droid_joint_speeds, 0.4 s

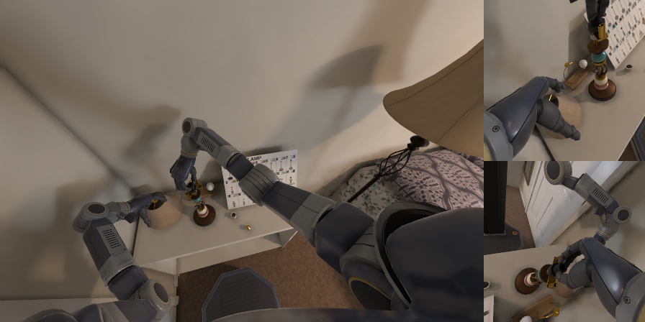R joints -22 64 -18 29 53 -100 -100, 491 110 334, 0 0 -100, -70 71 0, 15, tips 15 30 125, 24 61 125, 6 60 126, -10 41 59, -21 40 54. L joints 15 14 17 83 33 -85 -53, 462 280 223, -9 -19 -98, -90 43 0, 96, tips 14 10 124, 24 -103 125, 6 -104 125, -10 -40 66, -22 -39 60. Torso joints 785. Base. Camera 109 -16 901, 62 -15 -77, -23 -97 0

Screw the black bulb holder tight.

[0.10, -0.31, 0.09, 0.56, -0.08, 0.16, 0.65, 1.00, 0.001, 0.003, -0.002, -0.001, -0.004, -0.001, 0.000, 0.000, 0.000, 0.000, 0.000, -0.004, 0.000, 0.001, -0.003, 0.00, 0.00, 0.00, 0.00, 0.00, 0.00, 0.00, 0.00, 0.000, 0.000, 0.000, 0.000, 0.000, 0.000, 0.000, 0.000, 0.000, 0.000, 0.000, 0.000, 0.000, 0.000, 0.000, 0.000, 0.000, 0.000, 0.000]
